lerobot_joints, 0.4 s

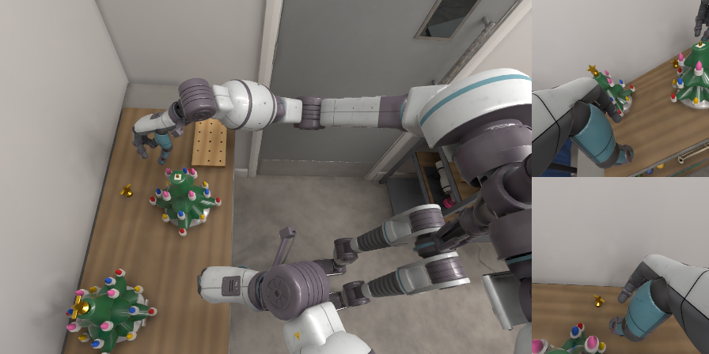R joints 50 33 -17 99 29 -83 51, 812 -309 205, 16 30 -94, 90 -44 2, 16, tips 22 32 153, 23 84 155, 9 54 93. L joints 110 49 -98 125 56 -72 80, 621 83 275, 0 -7 -100, -100 9 -1, 30, tips 22 -23 153, 22 -93 155, 9 -54 93. Torso joints 540. Base. Camera 614 178 995, -14 -44 -88, -99 12 10
{"right_j1.pos": 49.9, "right_j2.pos": 33.2, "right_j3.pos": -16.6, "right_j4.pos": 98.7, "right_j5.pos": 28.5, "right_j6.pos": -83.4, "right_j7.pos": 51.0, "right_grip.pos": 14, "right_thumb_x.pos": 21.7, "right_thumb_y.pos": 32.5, "right_thumb_z.pos": 152.7, "right_index_x.pos": 22.8, "right_index_y.pos": 84.1, "right_index_z.pos": 154.8, "right_middle_x.pos": 8.7, "right_middle_y.pos": 54.2, "right_middle_z.pos": 92.8, "left_j1.pos": 110.2, "left_j2.pos": 48.9, "left_j3.pos": -97.7, "left_j4.pos": 125.4, "left_j5.pos": 56.4, "left_j6.pos": -71.8, "left_j7.pos": 79.9, "left_grip.pos": 25, "left_thumb_x.pos": 21.7, "left_thumb_y.pos": -23.1, "left_thumb_z.pos": 153.3, "left_index_x.pos": 21.8, "left_index_y.pos": -92.7, "left_index_z.pos": 154.7, "left_middle_x.pos": 8.8, "left_middle_y.pos": -54.2, "left_middle_z.pos": 92.7, "t1.pos": 539.7, "forward.pos": 0.0, "left.pos": 0.0, "turn_left.pos": 0.0}

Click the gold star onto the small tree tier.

{"right_j1.pos": 55.5, "right_j2.pos": 29.1, "right_j3.pos": -21.3, "right_j4.pos": 82.2, "right_j5.pos": 28.0, "right_j6.pos": -73.2, "right_j7.pos": 41.1, "right_grip.pos": 14, "right_thumb_x.pos": 21.4, "right_thumb_y.pos": 33.2, "right_thumb_z.pos": 152.7, "right_index_x.pos": 22.5, "right_index_y.pos": 83.0, "right_index_z.pos": 154.7, "right_middle_x.pos": 8.7, "right_middle_y.pos": 53.8, "right_middle_z.pos": 92.4, "left_j1.pos": 110.2, "left_j2.pos": 48.9, "left_j3.pos": -97.7, "left_j4.pos": 125.4, "left_j5.pos": 56.5, "left_j6.pos": -71.7, "left_j7.pos": 79.9, "left_grip.pos": 25, "left_thumb_x.pos": 21.6, "left_thumb_y.pos": -22.6, "left_thumb_z.pos": 153.3, "left_index_x.pos": 21.7, "left_index_y.pos": -92.6, "left_index_z.pos": 154.7, "left_middle_x.pos": 8.8, "left_middle_y.pos": -54.3, "left_middle_z.pos": 92.9, "t1.pos": 539.7, "forward.pos": 0.0, "left.pos": 0.0, "turn_left.pos": 0.0}
